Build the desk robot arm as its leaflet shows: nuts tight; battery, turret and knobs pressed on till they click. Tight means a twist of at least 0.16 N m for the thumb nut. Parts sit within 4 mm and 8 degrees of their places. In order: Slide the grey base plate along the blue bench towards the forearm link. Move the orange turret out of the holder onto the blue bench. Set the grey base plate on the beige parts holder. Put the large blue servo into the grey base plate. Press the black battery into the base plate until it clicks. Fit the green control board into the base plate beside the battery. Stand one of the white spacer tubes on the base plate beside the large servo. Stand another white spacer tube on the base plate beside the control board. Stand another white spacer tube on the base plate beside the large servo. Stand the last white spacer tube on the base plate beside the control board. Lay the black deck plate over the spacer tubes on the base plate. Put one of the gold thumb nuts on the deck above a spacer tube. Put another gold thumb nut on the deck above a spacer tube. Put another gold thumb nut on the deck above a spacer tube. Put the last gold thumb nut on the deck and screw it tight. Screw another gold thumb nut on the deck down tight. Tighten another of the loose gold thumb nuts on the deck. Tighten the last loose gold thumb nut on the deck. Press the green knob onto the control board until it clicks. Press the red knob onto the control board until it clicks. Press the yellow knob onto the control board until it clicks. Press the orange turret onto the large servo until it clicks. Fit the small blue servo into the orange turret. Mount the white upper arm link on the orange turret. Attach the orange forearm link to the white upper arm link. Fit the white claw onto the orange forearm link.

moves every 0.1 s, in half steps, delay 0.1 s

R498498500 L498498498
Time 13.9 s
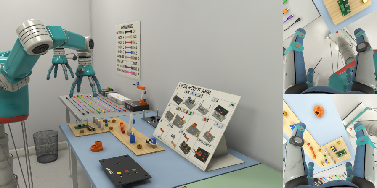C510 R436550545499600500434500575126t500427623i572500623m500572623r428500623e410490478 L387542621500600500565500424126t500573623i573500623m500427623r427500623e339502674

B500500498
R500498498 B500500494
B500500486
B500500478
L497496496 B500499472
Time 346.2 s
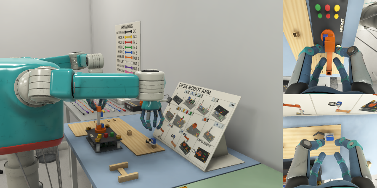C510 R510585527505600494462497408034t500476623i524500623m500524624r476500623e505528457 L447569551500600504465504407027t500520623i520500623m500479623r480500623e413518612

L498472499
L496460502
L491458509
L481468526
L465486551
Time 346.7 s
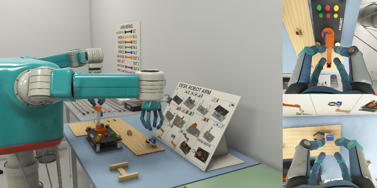C510 R510585527505600494462497408034t500476623i524500623m500524624r476500623e505528457 L447562551500600504464504407029t500521623i521500623m500478623r479500623e412514613

L451498571
L444504580
R500506497500498500500 L442504584
R502524497500494503500 L442504584
R504542498502492504500 L442504584
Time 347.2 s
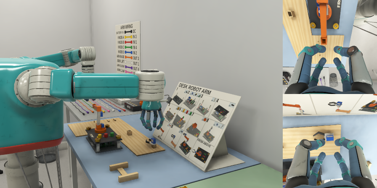C510 R510585527505600494462497407034t500476623i524500623m500524624r476500623e505529457 L434561570501600504464504407029t500521623i521500623m500478623r479500623e395515629

R504552498502492504500 L442506584
R504546495t500505500i495500500m500494499r505500500 L442506584
R502532497500498500500 L443504582
R500518500t500505500i495500500m500494500r505500500 L444504580e391488517
R498506499t500505500i494500500m500495500r506500500 L447504576
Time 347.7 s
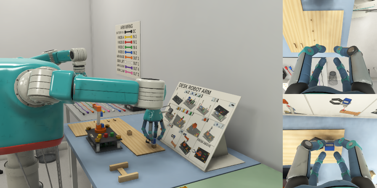C510 R511597526502600495467496406028t500479623i521500623m500521623r479500623e504535457 L419563593501600504465504407029t500521623i521500623m500478623r479500623e366517641

Rt500505500i494500500m500495500r506500500 L453504565
Rt500505500i494500500m500494500r506500500 L462508552503500500500
Rt500501500i494500500m500497500r501500500 L475514534
Rt500509495i487500493m500487493r514500493 L488516516
Rt500517489i475500483m500475483r526500483 L496512505
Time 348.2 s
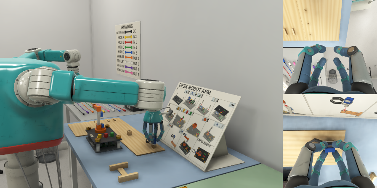C510 R511598526502600495468496405018t500484624i516500624m500516624r484500624e504535457 L408566609501600505464505407029t500521623i521500623m500478623r479500623e344514642

Rt500524484i468500474m500467474r534500474
Rt500522486i469500476m500469476r532500476 L498500499
Rt500521486i470500477
hold
R500490500
